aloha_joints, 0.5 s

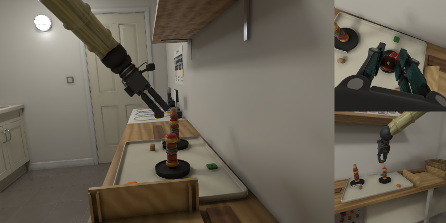R joints 143 17 41 109 -89 -47 -90, 799 -36 229, 61 -6 -79, -10 -100 -1, 33. Torso joints 569. Camera 656 -751 343, 22 96 -17, 97 -24 -5
[2.497, 0.301, 0.720, 1.906, -1.553, -0.824, -1.576, 0.29, 0.569]

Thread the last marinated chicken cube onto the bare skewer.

[2.517, 0.332, 0.693, 1.943, -1.569, -0.832, -1.556, 0.27, 0.568]
